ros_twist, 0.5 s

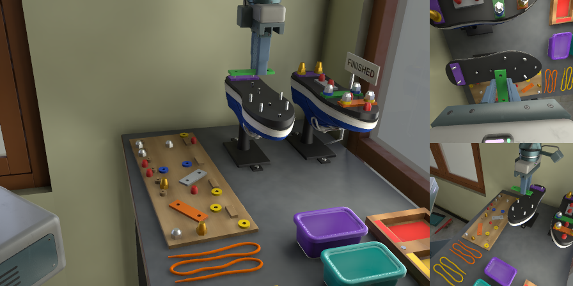R 628 -163 995, 0 -1 -100, -70 -71 0, 23. Base. Camera -107 -527 1229, 76 47 -44, 54 -84 3

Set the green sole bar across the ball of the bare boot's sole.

twist: {linear: {x: 0.017, y: -0.054, z: -0.015}, angular: {x: 0.01, y: 0.01, z: 0.07}}
gripper: {position: 0.000}
cmd_vel: {linear: {x: 0.000, y: 0.000}, angular: {z: 0.000}}
